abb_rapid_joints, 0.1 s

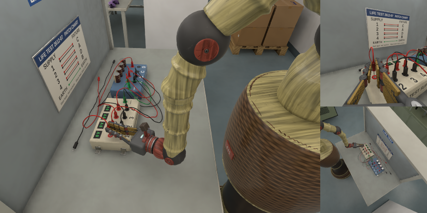R joints 6 44 85 51 -153 86 0, 606 -187 115, 84 -54 -8, -54 -84 0, 11. Torso joints 414. Base. Camera 459 359 730, -7 -73 -68, -100 9 0
MoveAbsJ [6.3,43.9,85.4,50.9,-153.5,85.7,0.5], vmax, fine, tool0;
g_MoveTo 11.0;
Set_torso [413.9];
Set_base [0.0,0.0,0.0];

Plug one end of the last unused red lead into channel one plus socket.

MoveAbsJ [6.6,45.6,85.0,49.7,-153.7,86.0,0.0], vmax, fine, tool0;
g_MoveTo 0.1;
